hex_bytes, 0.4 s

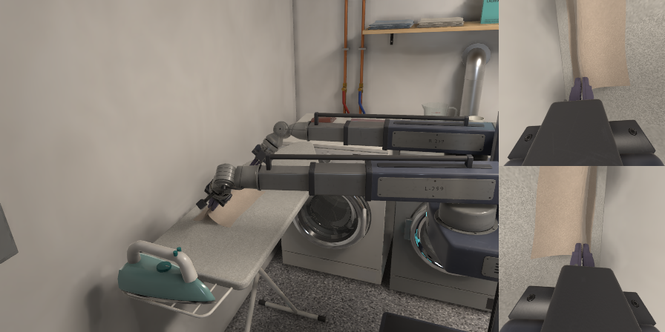R -69 653 1418, -67 73 -11, -72 -59 37, 2. L -180 653 1199, -31 73 61, 72 60 -36, 2. Camera 1596, -3 39 92, 100 8 0

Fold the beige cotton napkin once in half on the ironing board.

866A127284E681069BFFF8675E972BB0880295BEF5
